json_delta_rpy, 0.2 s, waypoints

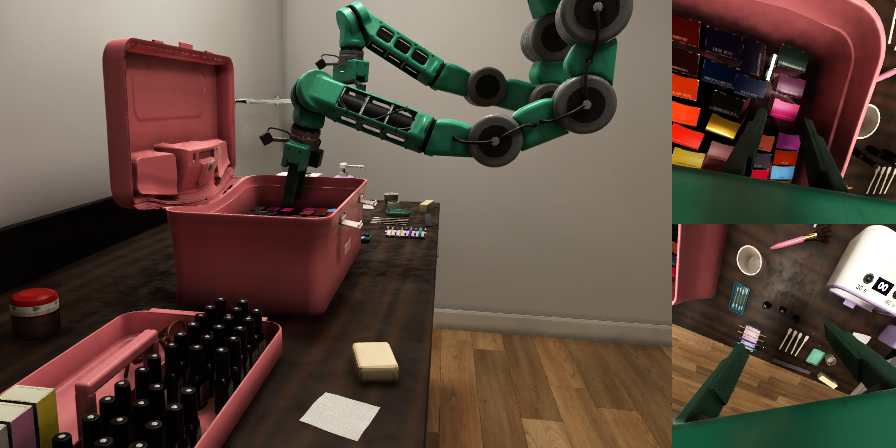R 503 -140 1041, 3 9 -100, 62 -78 -5, 104. L 576 164 864, 23 -12 -97, -6 -99 11, 42. Base. Camera 248 1418 1086, 17 -96 -21, -98 -18 1

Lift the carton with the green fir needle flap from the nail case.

{"right": {"position": {"x": -0.1, "y": 0.0, "z": 0.0}}, "left": {"position": {"x": 1.1, "y": 0.5, "z": -6.0}, "rotation": {"roll": 0.0, "pitch": -0.2, "yaw": 0.0}}, "base": {"forward": -0.1, "left": -0.1, "turn_left": 0.0}}
